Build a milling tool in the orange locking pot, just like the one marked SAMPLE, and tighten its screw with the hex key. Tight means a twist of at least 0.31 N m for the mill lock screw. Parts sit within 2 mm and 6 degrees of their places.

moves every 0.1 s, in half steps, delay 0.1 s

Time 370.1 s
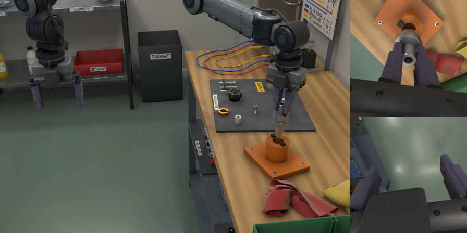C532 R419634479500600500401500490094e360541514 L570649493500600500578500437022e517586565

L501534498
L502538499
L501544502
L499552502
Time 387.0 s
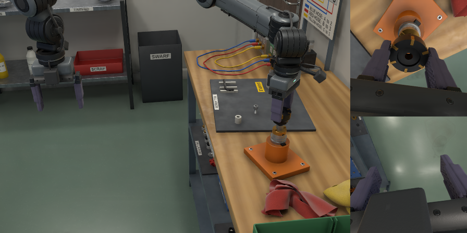C532 R419634479500600500401500490094e361541514 L570653493500600500439500421053e526581565

L501518498
L501518498
L500518500
L500516500
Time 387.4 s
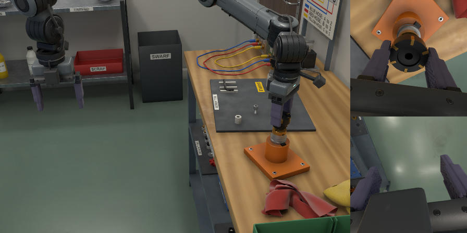C532 R419634479500600500401500490094e361541514 L570658493500600500439500421053e527580565

L500510500500494500500
L500510500500488500500
L500510500498494501500
L500510500498502499500
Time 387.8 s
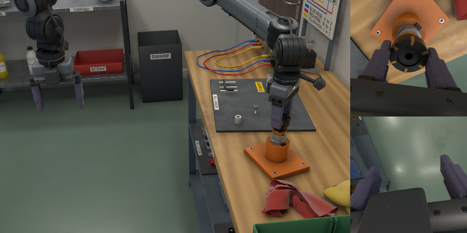C532 R419634479500600500401500490094e361541514 L570659492500600501442500419053e527579564

L500510500498504499500
hold
L500510500500502500500
hold
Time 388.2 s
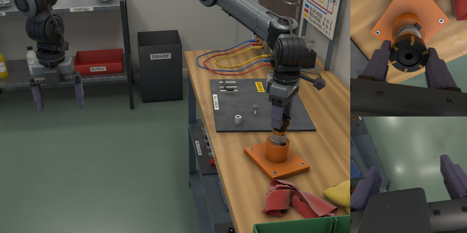C532 R420635479500600500401500490094e361541514 L570659492500600500441500419053e527580564

hold
L500506500498476499500
L500502500498448499500
L499502498499424498500
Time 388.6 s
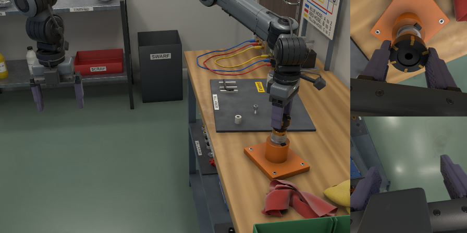C532 R420634479500600500401500490094e361541514 L570659492500600500446500416053e526580564

L499502498500410500500
L499504498500406500500
L499506498499412498500
L500508500499432498500
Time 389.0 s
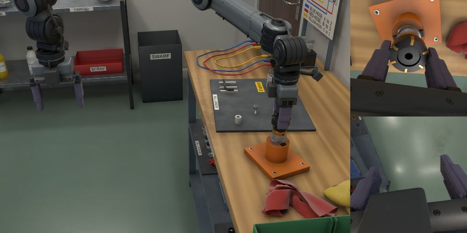C532 R419634479500600500401500490094e361541514 L570659492500600501507501400053e522583565

L500510500498454501500
hold
L500500500500498500500
L500500500500504500500
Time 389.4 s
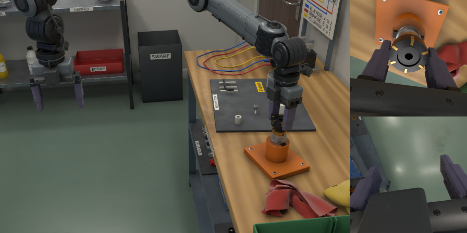C532 R419634479500600500401500490094e361541514 L570660492500600500541500409053e520584564

hold
hold
L500502500500500500514
hold
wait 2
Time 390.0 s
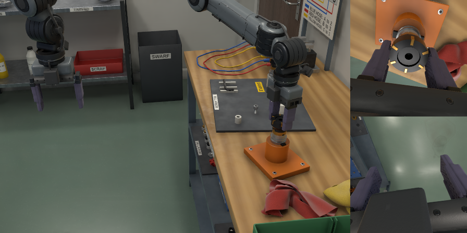C532 R419634479500600500401500490094e360541514 L570660492500600500540500408053e520584564

L500502500
hold
L500488500
L499466502500498500500
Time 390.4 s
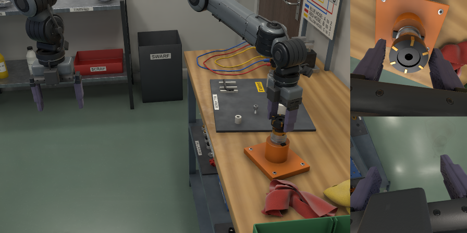C532 R419634479500600500401500490094e360541514 L570660492500600500540500408067e520584564

L498460521500484500466
L494474556500460500500
L489490584500440500500
L489498597502430501500
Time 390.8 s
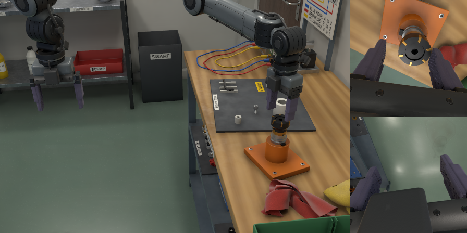C532 R420634479500600500401500490094e361541514 L570653498500600499553499415060e516590570

L490500599502428501500
L490502601500426500500
L490506601500426500500
L492508598502426501500
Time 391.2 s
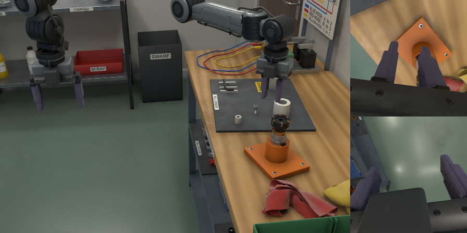C532 R420634479500600500401500490094e361541514 L567652519500600499589499454033e506600586

L490514595502426501500
L491522590500428500500
L490534586500428500500
L493544581502428499500
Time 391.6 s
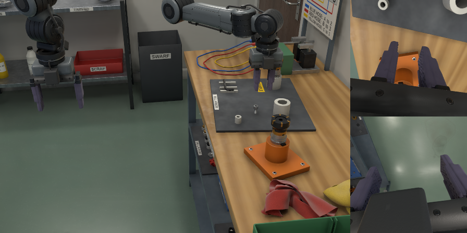C532 R419634479500600500401500490094e361541514 L565655540500600499600500509033e498604599

L494552577502430501500
L494558573500432500500e469502509
L493556561500440500500
L493544546502452499500
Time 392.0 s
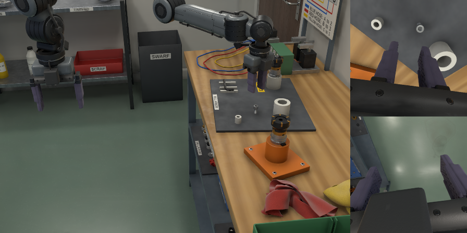C532 R420634479500600500401500490094e361541514 L564666557500600499581500559033e490605605

L496528530502468499500
L500512513
hold
hold
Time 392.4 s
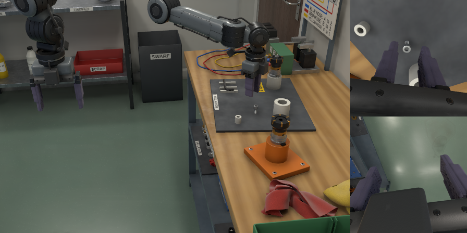C532 R419634479500600500401500490094e361541514 L563673564500600500563500578033e486606604

hold
L507514496500500500500
L512530490
L514540485
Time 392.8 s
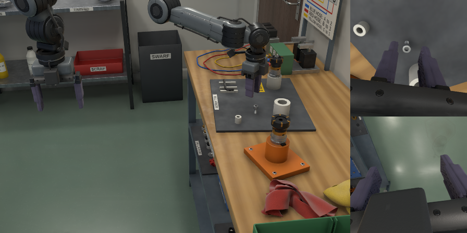C532 R419634479500600500401500490094e361541514 L563674564500600500563500578033e487605603

L516544485
L512538490
L505528496
L500516500
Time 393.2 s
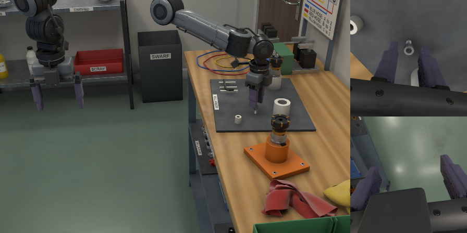C532 R420634479500600500401500490094e361541514 L567683561500600500563500577033e489604595

hold
hold
L500500500500500500475
hold
L500502500
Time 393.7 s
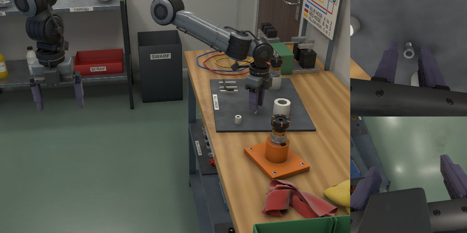C532 R419634479500600500401500490094e361541514 L567685561500600500563500577033e489604594

hold
hold
hold
hold
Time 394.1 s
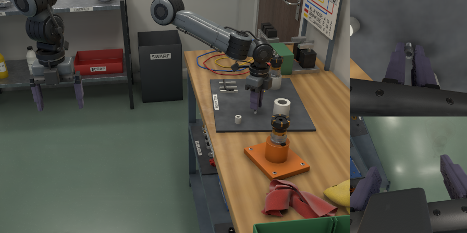C532 R419634479500600500401500490094e361541514 L567686561500600500563500577015e489604594

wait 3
L500480500500498500500
L501458498500494500500
L502438485500474500500
L503424474500452500500
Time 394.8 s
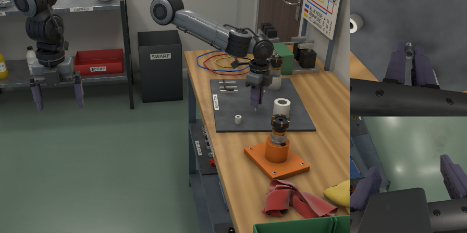C532 R419634479500600500401500490094e361541514 L567681561500600500562500579015e489605596

L502416466500440500500
L504414463501436502500
L503414462501434502500
L503416460500434500500
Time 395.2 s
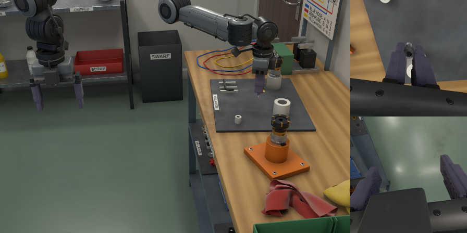C532 R419634479500600500401500490094e361541514 L567663554501600500524500597015e498604602

L502424456498432501500e575480515
L504434449499432502500e566478497
L505446440501432502500e551480475
L505458432500434500500e535482456
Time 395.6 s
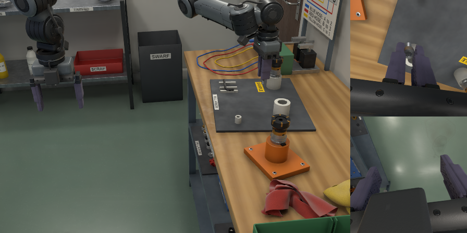C532 R419634479500600500401500490094e361541514 L567647544500600500474500596015e514600605

L504474422498434501500e522482439
L504486413498432501500
L504496409500434500500
L506502408499434498500
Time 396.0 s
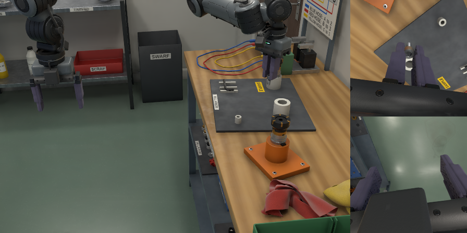C532 R419634479500600500401500490094e361541514 L568640527500600500429500571015e521596592

L506510408499434498500e480468396
L504516409499434498500e469460388
L504522415499436498500e467446387
L505522424499442498500e471438396
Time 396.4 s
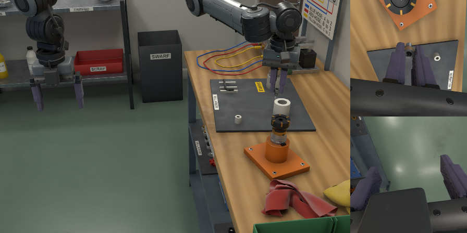C532 R419634479500600500401500490094e361541514 L570643507500600500404499528015e518588569

L501522439499456498500
L500518456499468498500
L500510477499482498500
hold
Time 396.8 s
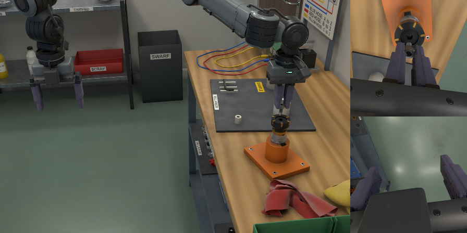C532 R419634479500600500401500490094e360541514 L570647493500600500400500492015e514575551

L501502502
hold
hold
hold
L502510499
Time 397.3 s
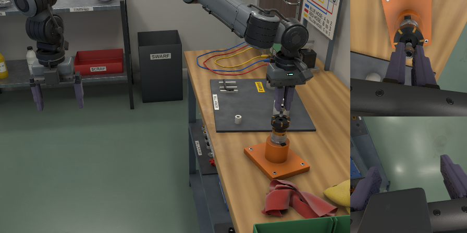C532 R419634479500600500401500490094e360541514 L570647492500600500401500490015e514575550

L501520498
L499522498
L499520498
L500520500
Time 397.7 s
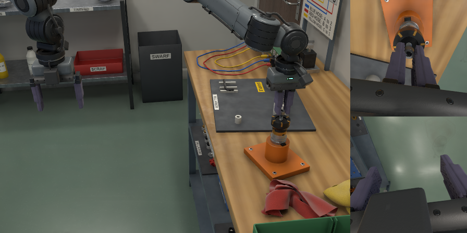C532 R419634479500600500401500490094e360541514 L570651492500600500401500490015e514574549

L500516500
L500510500
hold
hold
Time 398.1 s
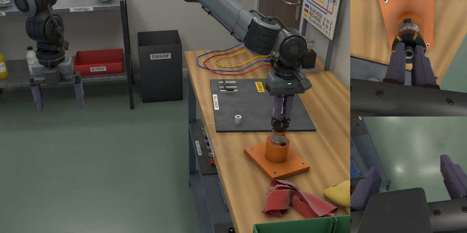C532 R419634479500600500401500490094e360541514 L570654492501600500401501490015e514574549

L500504500500544500500
L500504500500586500500
L500504500500602500500
L500504500500604500500
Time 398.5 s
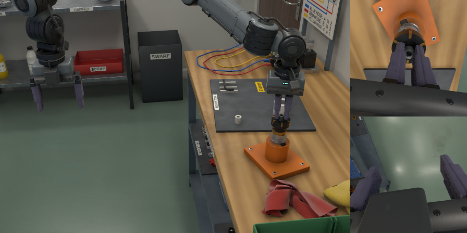C532 R420634479500600500401500490094e361541514 L570654492501600500405501530015e514577552

L500504500500606500500
L500504500500606500500
L500504500500604500500
L500504500500604500500
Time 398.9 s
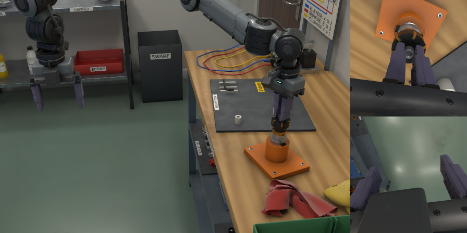C532 R420634479500600500401500490094e360541514 L570654492501600500454500589015e514582558

L500504500500606500500
L499504498500606500500
L500504500498604501500
L500504500498604501500
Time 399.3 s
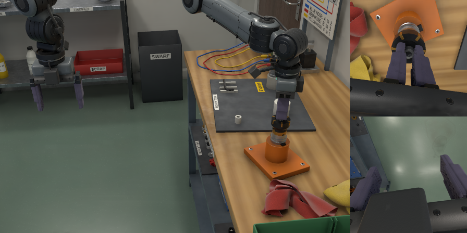C532 R420634479500600500401500490094e360541514 L570654492500600500531500595014e516585563

L499504498500604500500
L499504498500606500500
L500504500500604500500
L500504500500604500500e530484502
